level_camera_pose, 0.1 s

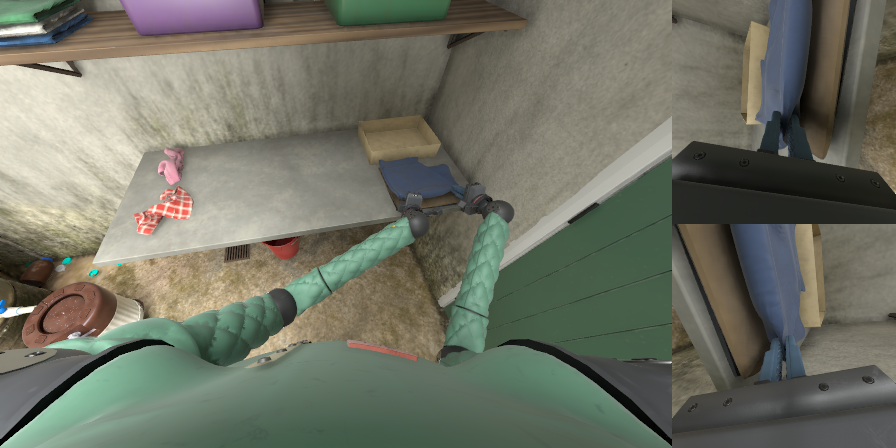R 488 677 642, -25 38 89, -10 -93 36, 7. L 289 678 601, 16 38 91, -7 93 -37, 12. Base. Head 0 55. Camera 1571, 0 82 57, 100 0 0
R622669410475538589490407536007 L572669400516538591493593463012 B500500500 E500500

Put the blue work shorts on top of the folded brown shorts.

R623673409474532591491405531001 L572673398514532594495595468007 E501500
